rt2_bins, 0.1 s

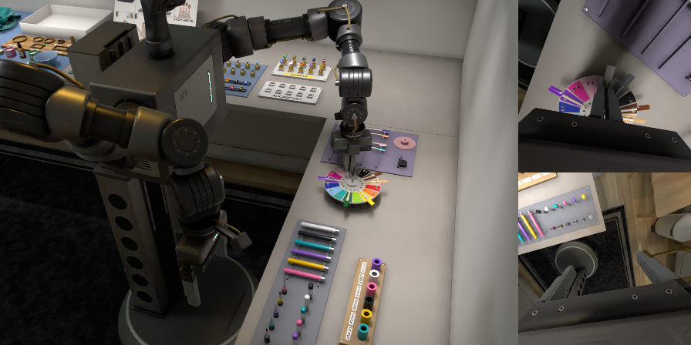R 369 -462 284, 0 0 -100, 0 -100 0, 110. L 500 210 58, 0 0 -100, 91 41 0, 4. Base. Camera 692 -995 1023, -29 72 -63, 94 34 -3

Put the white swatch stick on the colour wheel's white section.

0 128 128 128 128 128 128 0 128 128 128 128 128 128 251 128 128 128
